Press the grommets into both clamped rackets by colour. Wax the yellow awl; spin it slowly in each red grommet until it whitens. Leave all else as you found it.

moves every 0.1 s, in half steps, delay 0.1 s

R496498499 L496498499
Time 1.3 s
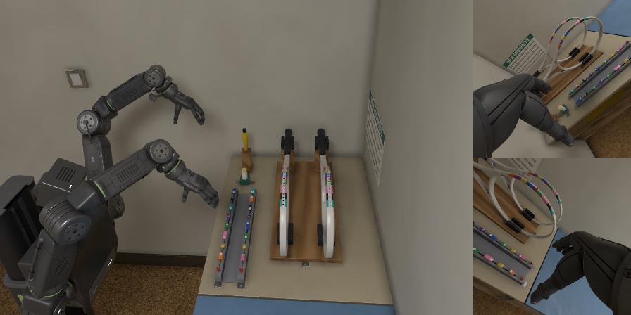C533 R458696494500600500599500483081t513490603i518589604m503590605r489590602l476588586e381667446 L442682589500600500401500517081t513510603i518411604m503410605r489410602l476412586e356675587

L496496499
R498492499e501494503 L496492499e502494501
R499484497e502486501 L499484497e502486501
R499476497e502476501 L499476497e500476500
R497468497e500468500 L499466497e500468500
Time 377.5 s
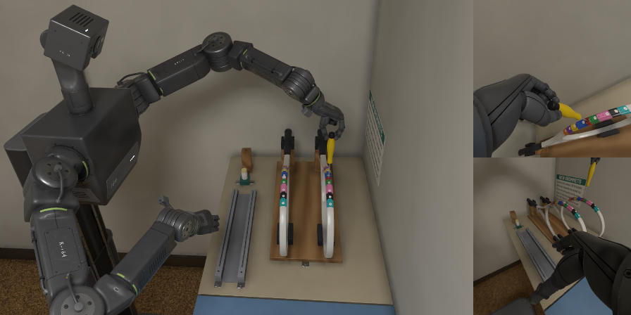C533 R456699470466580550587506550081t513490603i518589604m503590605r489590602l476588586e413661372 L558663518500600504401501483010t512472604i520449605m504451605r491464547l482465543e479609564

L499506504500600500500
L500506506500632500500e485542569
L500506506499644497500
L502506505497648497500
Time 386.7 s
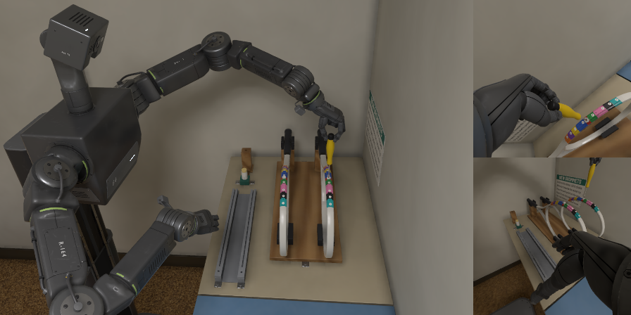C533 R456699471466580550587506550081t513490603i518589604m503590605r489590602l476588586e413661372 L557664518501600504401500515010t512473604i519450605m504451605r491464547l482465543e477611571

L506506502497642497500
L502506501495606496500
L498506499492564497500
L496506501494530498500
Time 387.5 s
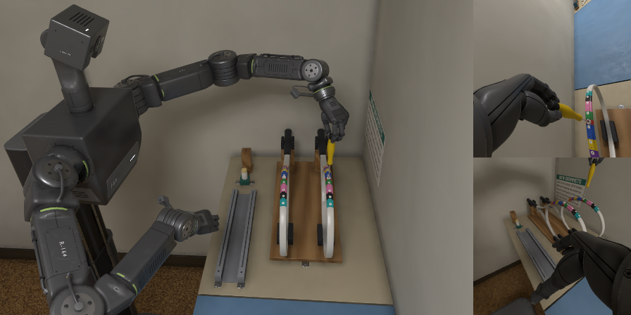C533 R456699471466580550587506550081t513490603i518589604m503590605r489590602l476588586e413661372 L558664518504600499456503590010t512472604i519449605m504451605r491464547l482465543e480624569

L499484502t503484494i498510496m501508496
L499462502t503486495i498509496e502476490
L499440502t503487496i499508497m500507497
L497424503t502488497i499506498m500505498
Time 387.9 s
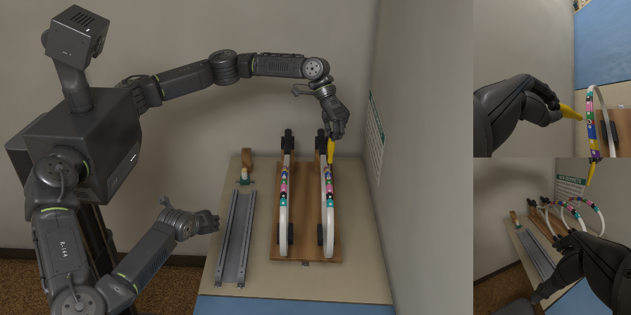C533 R457699471466580550587506549081t513490603i518589604m503590605r489590602l476588586e413661372 L559661518504600499456503590010t513473604i519450605m506451605r491464547l482465543e480623569

L491420518t501491498i499504499m500504499
L487424540500498500500t501492498
L479440580502494501500
L471456615502490501500
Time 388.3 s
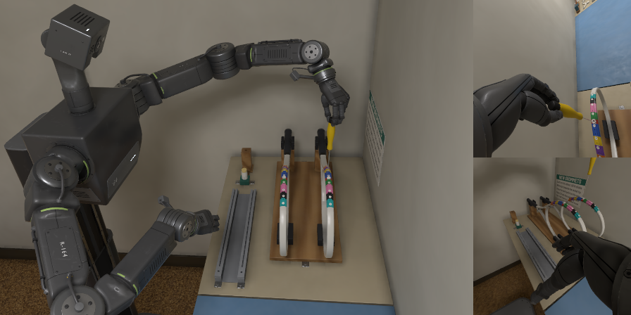C533 R456699470466580550587506550081t513490603i518589604m503590605r489590602l476588586e413661372 L558649521504600499456503590011t513473605i519449605m506451606r491464547l482465543e480618569

L459472641500486500500i500505498m500503498e447490593
L451480652500480500500e437498603
L444488654500476500500t500490497i499506498m499504498e428504604
L440494653500470500500t500489496m499505497e423514600
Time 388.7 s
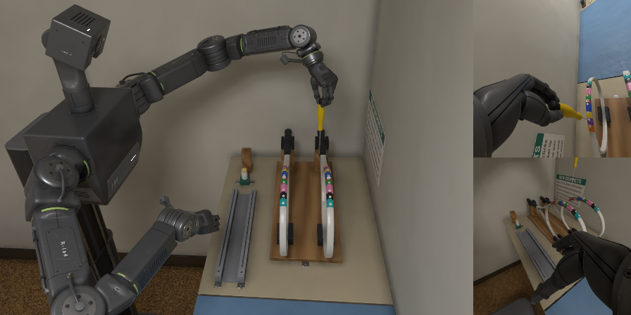C533 R456699471466580550587506550081t513490603i518589604m503590605r489590602l476588586e413661372 L553645542505600500448503586011t513473605i520449605m506451605r491464547l482465543e472616582

L435500649502466501500t501488496m499506497e414516594
L432502645501462503500t501489497i499507498
L426506643499458502500
L424510643499456502500
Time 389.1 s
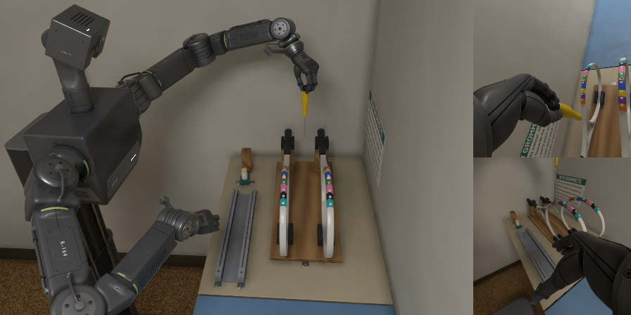C533 R456699471466580550587506550081t513490603i518589604m503590605r489590602l476588586e413661372 L543645566504600501434502575010t513473604i519449605m505451605r491464547l482465543e459618598

L419516639500454500500
L416520637502452501500
L413526632502452501500
L412530630502452501500
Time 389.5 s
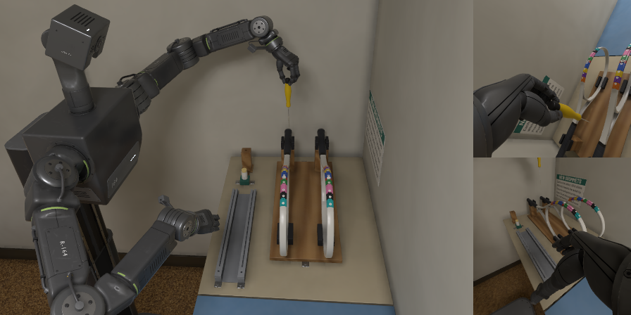C533 R456699471466580550587506550081t513490603i518589604m503590605r489590602l476588586e413661372 L531647588504600502417503556010t513473605i520449605m505451605r491464547l482465543e443625610

L407538626499452502500
L406546623499452502500
L402554617501454503500e398554518
L402562611502456501500e400558510
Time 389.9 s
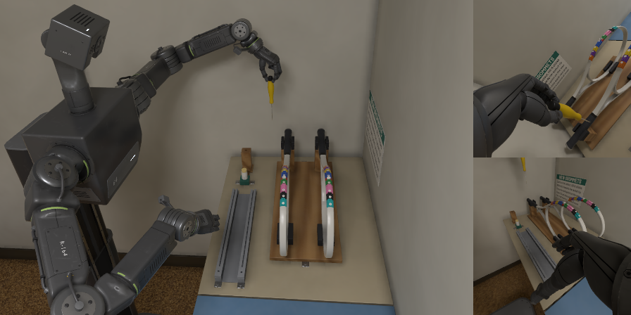C533 R456699471466580550587506550081t513490603i518589604m503590605r489590602l476588586e413661372 L519653606503600502406502535010t513473605i520449605m505451605r491464547l482465543e426633616

L403574603502460501500e401554504
L406586593500462500500e401548498
L410602582500468500500t500493498i499504499m500503499e409546492
L417614570502472501500
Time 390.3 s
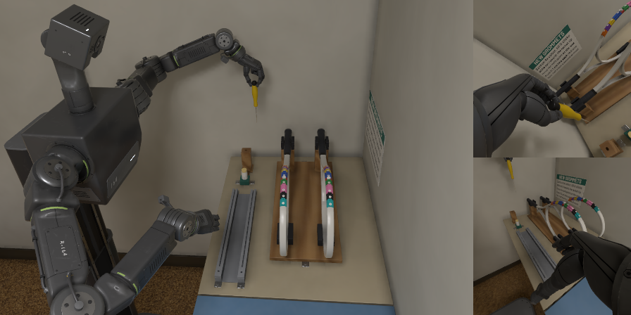C533 R456699471466580550587506550081t513490603i518589604m503590605r489590602l476588586e413661372 L503666625503600503401502511010t513473605i520449605m505451605r491464547l482465543e410641617

L431628554502478501500
L446634538501482503500t500491497i499506498m500504498
L466622522500488500500t501490497m500505498e466524489
L479600510500492500500t501489496i499507497m500506497e486524493
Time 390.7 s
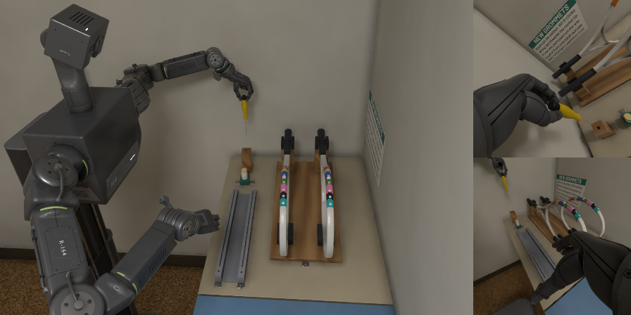C533 R456699471466580550587506549081t513490603i518589604m503590605r489590602l476588586e413661372 L493686634501600504400502499011t512473604i519449605m505451605r491464547l482465543e398647615

L488564504t501489497
Li499506498
Lt501491497i499505498m500504498
L497502497t501492498i499504499
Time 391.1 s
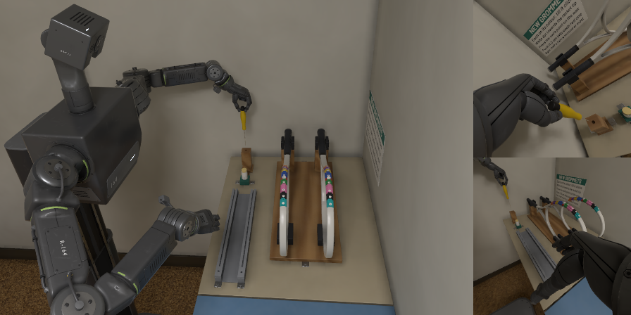C533 R457699471466580550587506549081t513490603i518589604m503590605r489590602l476588586e413661372 L491696635502600504400502496011t512473604i519449605m505451605r491464547l482465543e396650614

hold
hold
Lt500492498m500503499
L498498495
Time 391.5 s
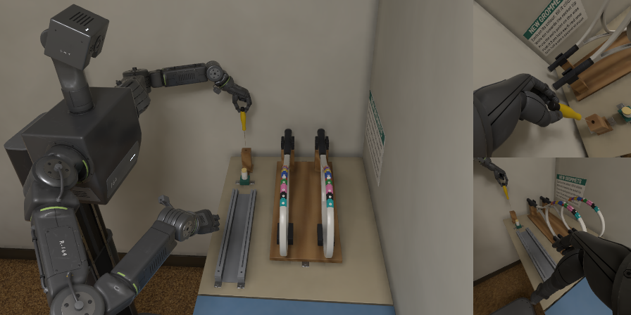C533 R456699471466580550587506549081t513490603i518589604m503590605r489590602l476588586e413661372 L491697635501600504400502496011t512473604i519449605m505451605r491464547l482465543e396650614

L498500493
L498504493
L499508497
L499510497
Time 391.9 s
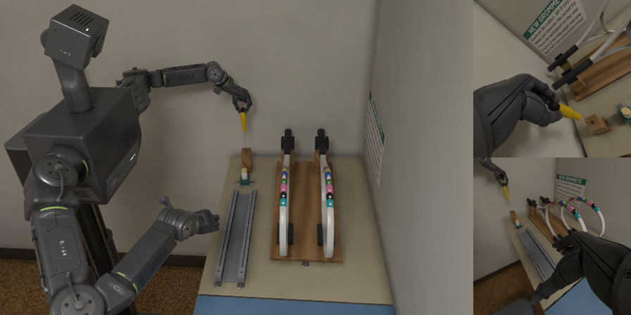C533 R456699471466580550587506550081t513490603i518589604m503590605r489590602l476588586e413661372 L491697634501600504400502496011t512473604i519449605m505451605r491464547l482465543e396650614

L498512499
L496512499
L496512499
hold
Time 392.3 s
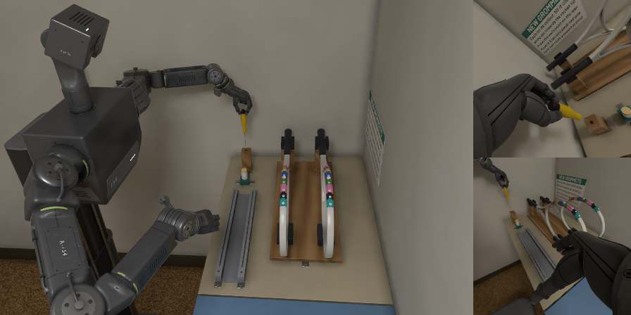C533 R457699471466580550587506550081t513490603i518589604m503590605r489590602l476588586e413661372 L491700635501600504400502496011t512473604i519449605m505451605r491464547l482465543e396650614

hold
hold
hold
L497518497
L497540497
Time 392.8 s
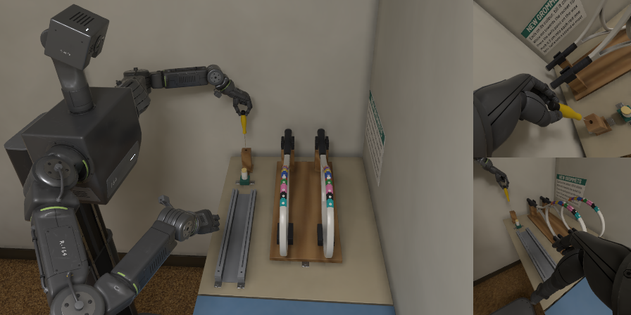C533 R457699471466580550587506549081t513490603i518589604m503590605r489590602l476588586e413661372 L491701635501600504400502496011t512473604i519449605m505451605r491464547l482465543e396650614

L497560497
L498570499500500500500e513514498
L498574499e518518498
L498574499t501491497i500505498m500505497e518518498
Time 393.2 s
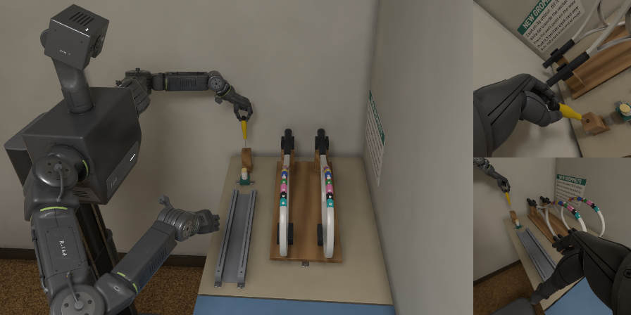C533 R456699471466580550587506549081t513490603i518589604m503590605r489590602l476588586e413661372 L491707634501600504400502496011t512473604i519449605m505451605r491464547l482465543e397651614

L498566499499500502500t501489497i499506498e518514498
L496554499i499506498m500506498
L496534499
hold
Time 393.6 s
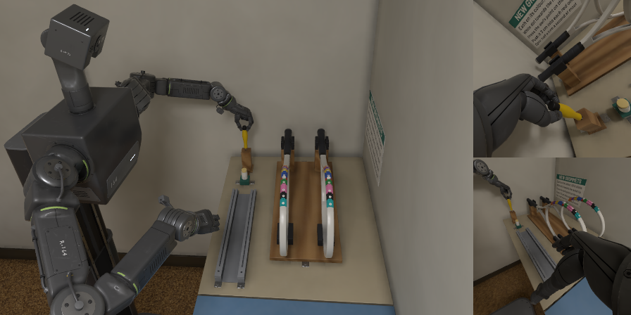C533 R456699471466580550587506549081t513490603i518589604m503590605r489590602l476588586e413661372 L492720635501600503400501496011t512473604i519449605m505451605r491464547l482465543e400654614

L498504499t501493498i500504499m500504498
hold
Li499504499
hold
Lt500494499i499503499m500503499
Lt500498500i500501500m500501500
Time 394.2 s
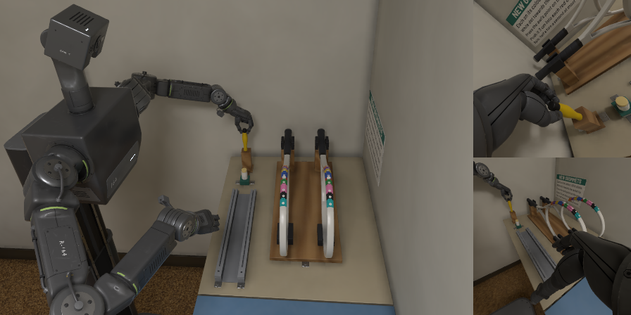C533 R456699471466580550587506549081t513490603i518589604m503590605r489590602l476588586e413661372 L492722635500600503400500496011t513474604i519449605m505451605r491464547l482465543e401654614

Lt500501500i501500500m500499500
Li500499500m500499500
Lt500502500i500498500m500498500
Lt500502500i500497500m500497500
Lt500505500i500494500m500493500r500501501l500500501
Lt500506500i500493500m500491500l501502502
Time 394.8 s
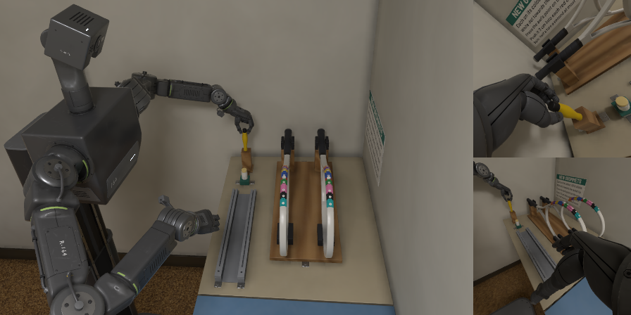C533 R457699471466580550587506549081t513490603i518589604m503590605r489590602l476588586e413661372 L492722635500600503400500496016t512476605i520447605m505449605r491464547l482465543e401654614

Lr500501505l500501504
Lr500501504l500501503
hold
Lr500500502l500500501
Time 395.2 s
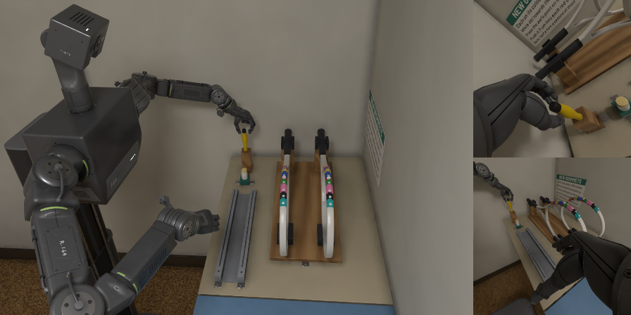C533 R456699471466580550587506549081t513490603i518589604m503590605r489590602l476588586e413661372 L492722635500600503400500496029t512482605i520440605m505440605r491465551l482467546e401654614

Lt500501500i500498500m500498500l501500501
L499494497t500502500r500500502l501500501
L499488497l500500501
L499472497501500498500t501504500i500496500m500496500r500500502l500500501
L496454499t501502500i500498500m500498500l500500501
